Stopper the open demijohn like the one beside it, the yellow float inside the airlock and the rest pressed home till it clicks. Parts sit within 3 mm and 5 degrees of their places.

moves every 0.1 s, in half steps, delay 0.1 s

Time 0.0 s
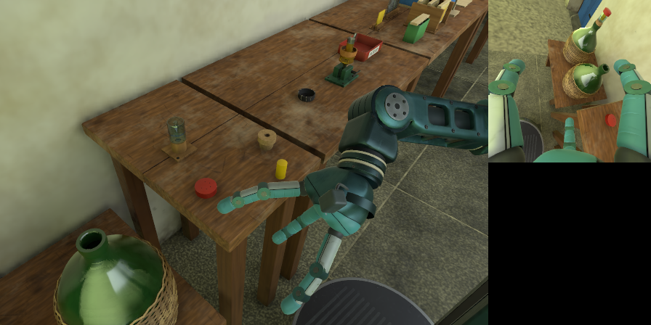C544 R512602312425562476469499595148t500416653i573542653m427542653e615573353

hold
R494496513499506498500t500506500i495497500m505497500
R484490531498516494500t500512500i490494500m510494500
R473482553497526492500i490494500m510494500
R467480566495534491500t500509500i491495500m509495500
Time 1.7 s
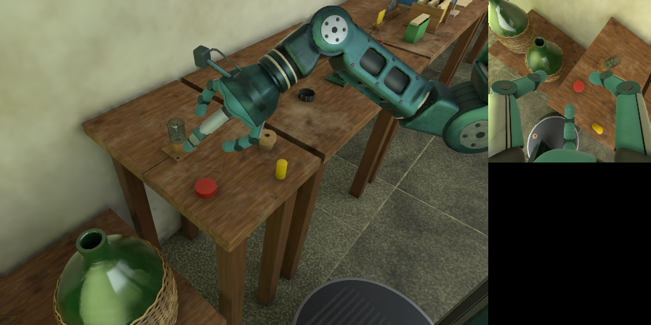C544 R486590365443580519555520581072t500453653i538522653m463522653e588573353

R463488573484534491500t500502500i499499500m501500500
R462488571484534491500t500506499i496497499m504498499
R465488566484532491500t500498501i508505502m492505502
R469490560486530490500
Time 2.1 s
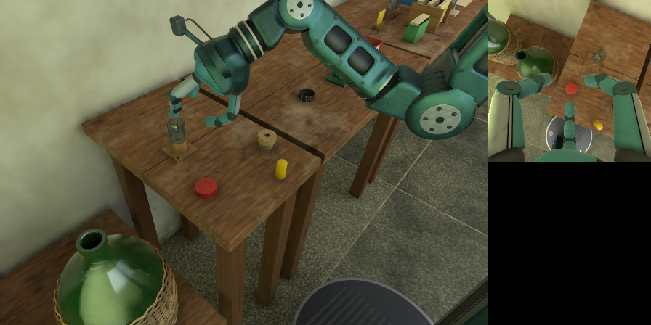C544 R479588379454586522574524563059t500460652i532518652m468519652e576570359

R476492549485528488500t500498500
R481492541484528485500
R481492535481528483500
R479492535481530483500
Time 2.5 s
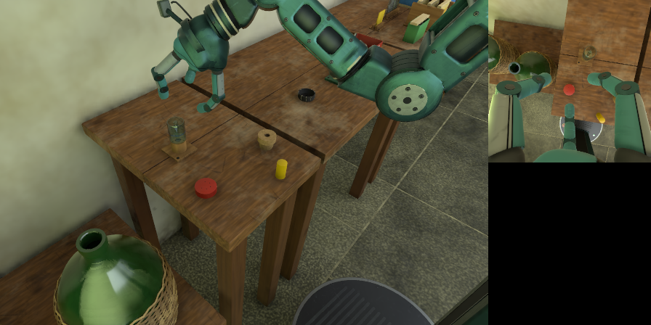C544 R475586389467593519587522543067t500458652i536521653m464521653e565565364

R480494539482528481500
R477492542482526481500
R475492548482526479500
R473490553482526479500
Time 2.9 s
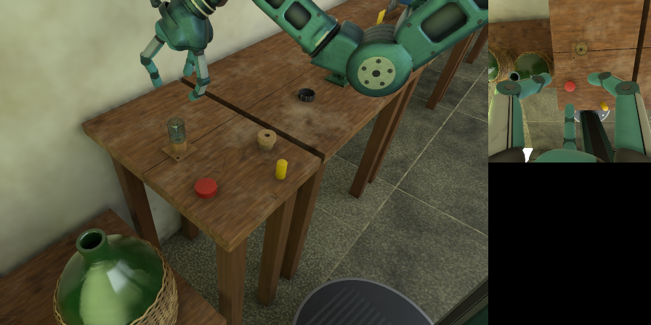C544 R470585397484598510597513522067t500458652i536521653m464521653e553557371

R470490562484522478500
R463488573484518478500
R463488573488512485500
R470490562495504493500
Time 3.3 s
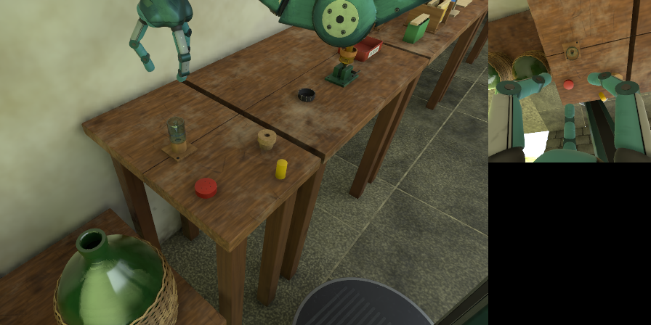C544 R464583411499600500600501508067t500458652i536521653m464521653e539539382

R483496540
hold
hold
hold
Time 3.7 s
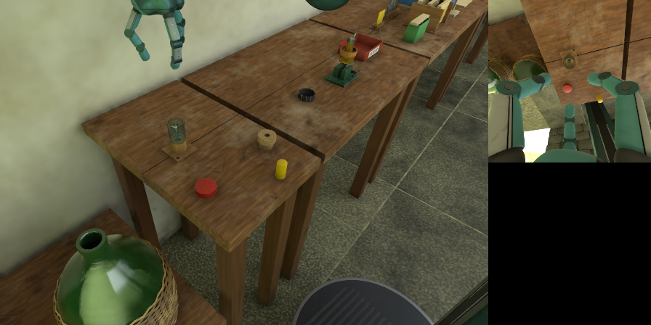C544 R462582416500600500600500508067t500458652i536521653m464521653e536534386

hold
R498502501
hold
R500508500e500508500
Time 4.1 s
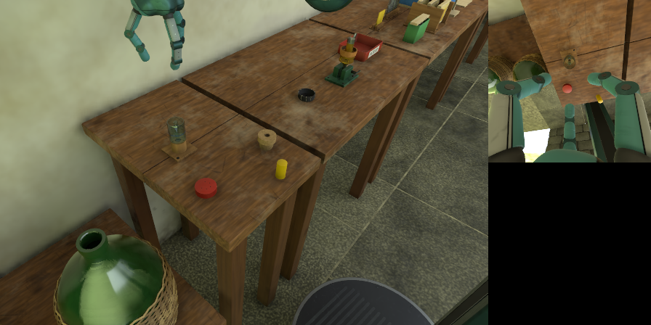C544 R461582416500600500600500508067t500458652i536521653m464521653e536534386

R502522499e500522500
R502536499e500536500
R500548500e500542500
R498552501e500544500
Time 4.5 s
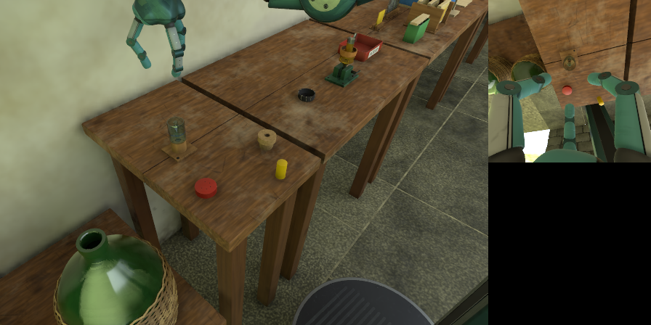C544 R462589416500600500600500508067t500458652i536521653m464521653e536540386

R500550500e500544500
R500540500e500542500
R500538500e500540500
R500540500e500540500
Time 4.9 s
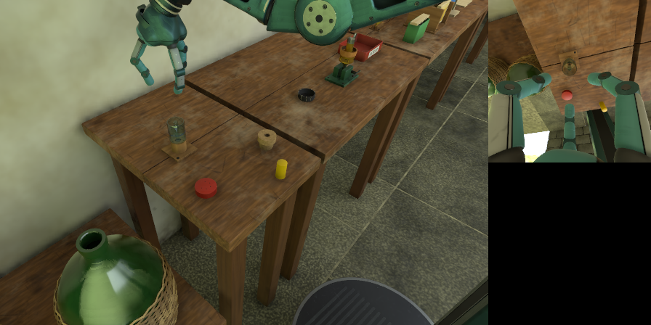C544 R461599416500600500600500508067t500458652i536521653m464521653e536549386

R500542500e500540500
R500540500e500540500
R500536500e500540500
R500538500e500540500
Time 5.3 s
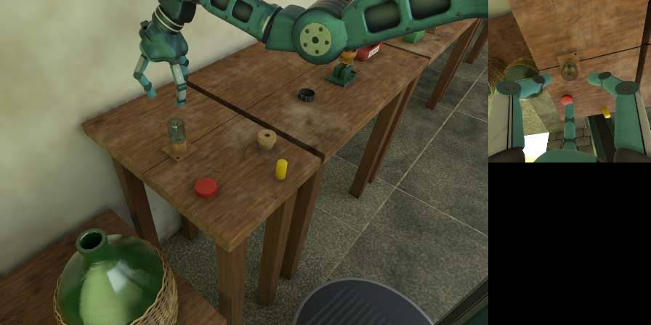C544 R461607416500600500600500508067t500458652i536521653m464521653e536557386

R500540500e500540500
R500536500e500540500
R500524500e498538501
R500512500
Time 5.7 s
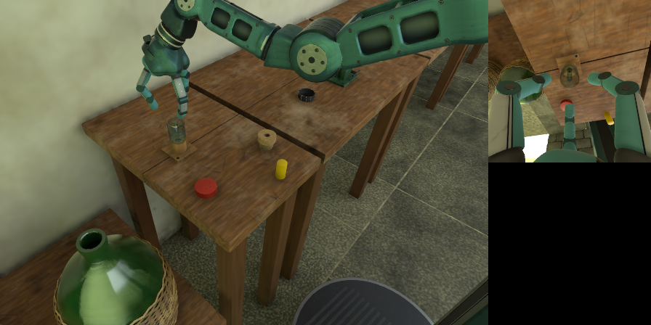C544 R461614416500600500600500508067t500458652i536521653m464521653e536566386

hold
hold
hold
hold
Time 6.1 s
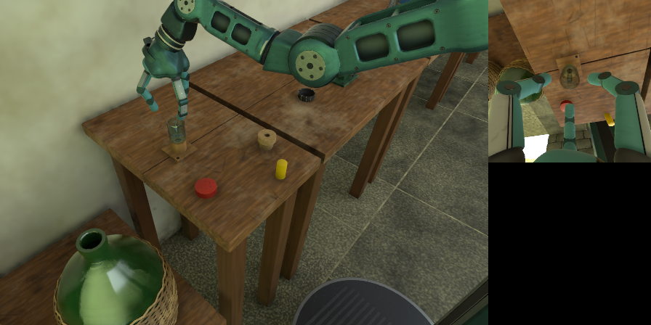C544 R461615416500600500600500508067t500458652i536521653m464521653e536566386

R501520497t500502500i497498500m503498500
R502540495t500505500i495497500m505497500
R504554494
R501554497t500505500
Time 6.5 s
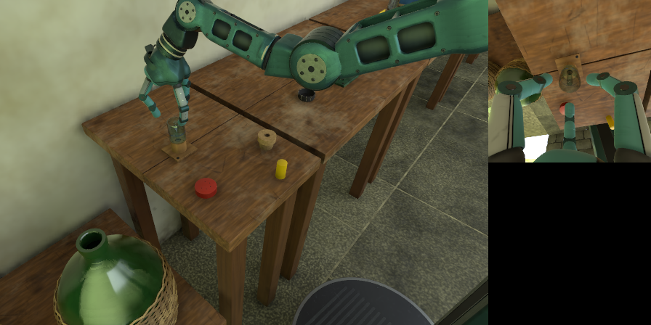C544 R462621415500600500600500508059t500462652i533519653m467519653e537568385

R502544499t500507498i490494497m510494497
R500530500t500501500i499499500m501500500
R500514500
hold
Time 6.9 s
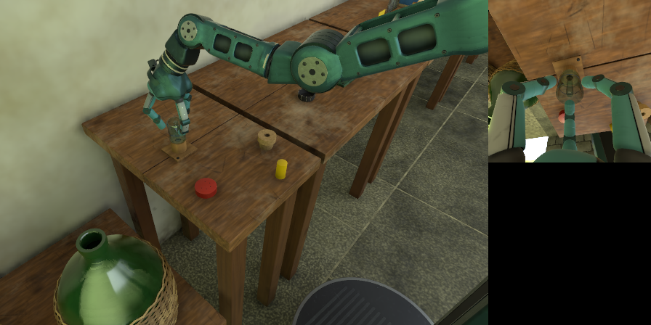C544 R462628415500600500600500508051t500465652i529517652m471517652e537568385

hold
Rt500502500i497498500m503498500
Rt500508500i495497500m505497500
Rt500510500
Rt500504500i495497500m505497500
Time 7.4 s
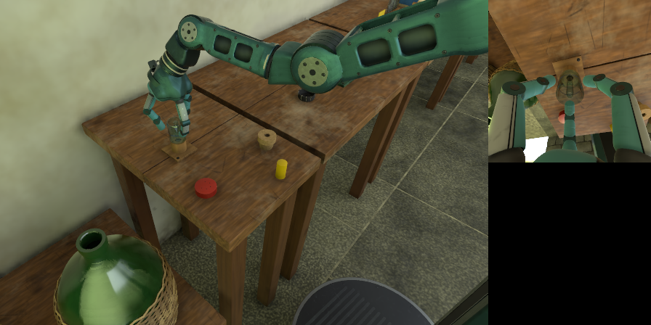C544 R462628415500600500600500508046t500469652i527516653m473516653e537569385

Rt500504500i496498500m505497500
Rt500511496i484491493m515491493
Rt500524489i470483482m529483483
Rt500530483i463478473m536479474
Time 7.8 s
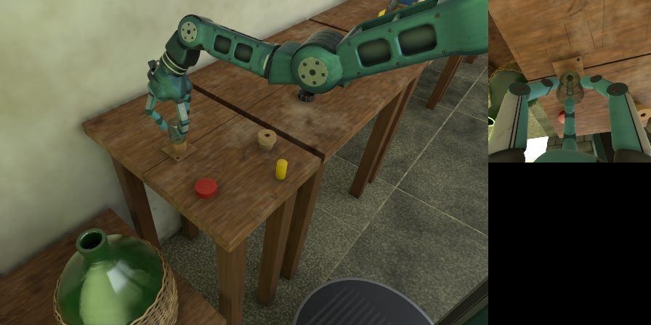C544 R462628415500600500600500508038t500473652i524514652m476514652e537569385

Rt500528485i465480477m533481478
Rt500527486i466480477
Rt500528485i465479475m533480477
Ri464479475
hold
R500496500
R500478500
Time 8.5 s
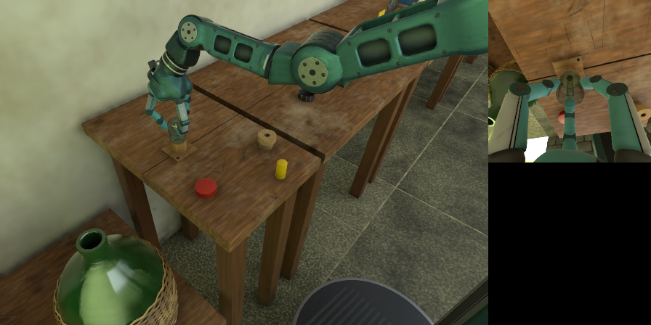C544 R462628415500600500600500508037t500474651i524514652m477513651e537569385

R500460500
R507454502
R516458503500502500500
R544466505499506498500
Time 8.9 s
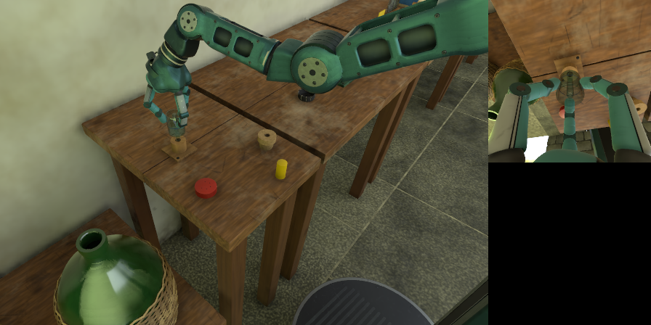C544 R463621415500600500600500508037t500474651i524514652m477513651e538570385

R573470507499512498500
R600478510500516500500
R611482512500518500500i464478475m534480477
R617486512499520498500i464478475
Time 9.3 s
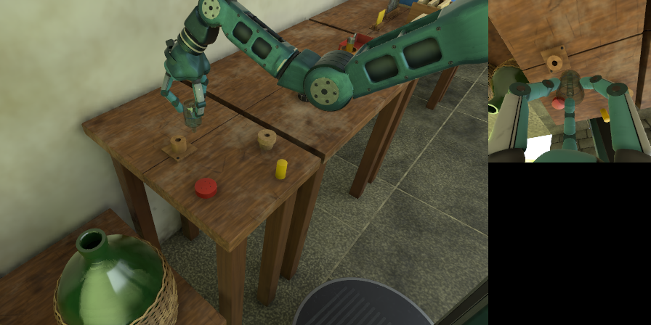C544 R478615417499600501600501499037t500474651i524514652m477513651e550583383

R617486510499520498500i464478475
R615488511499518498500i464478475
R614492514499518498500i464478475
R609496511499514498500i464478475
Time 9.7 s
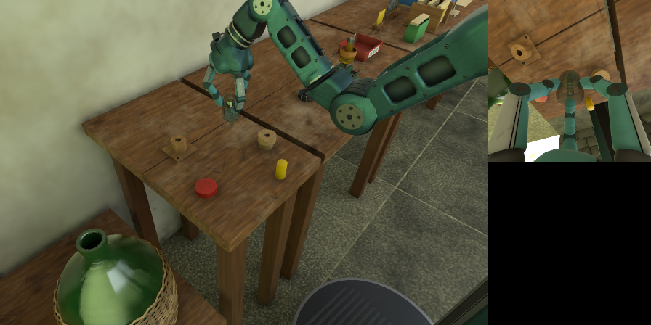C544 R502612419499600501599501486036t500474651i524514652m477513651e564592381

R595504510499510498500i465478475
R567514507499506498500i465478475
R536522506i465478475
R513518501i465477475
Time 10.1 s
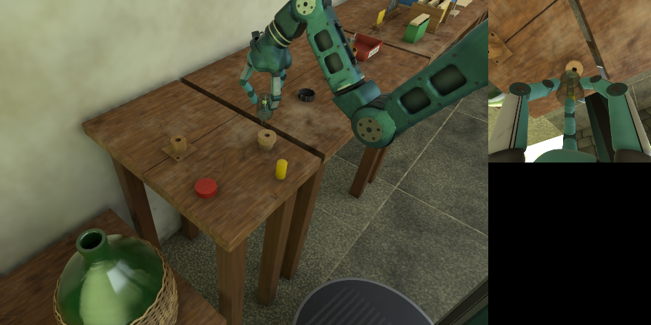C544 R520613421499600501598501479036t500474651i524514652m477513651e573597379

R503512501i465477474
R498506501i465477474
Ri465477474
Rt500529484i465477474m534480477
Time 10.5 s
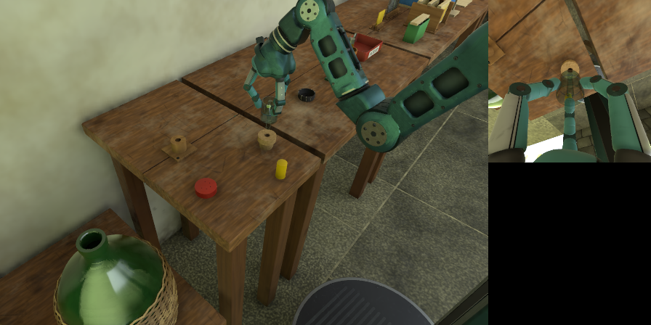C544 R520616421500600500598500479036t500474651i524514652m477513651e574598378

Ri465477474m534480477
Ri465477474m534480477
Ri464477474m534480476
R500502500i464477474m534479476
R500516500i464476473
R500530500i464476473
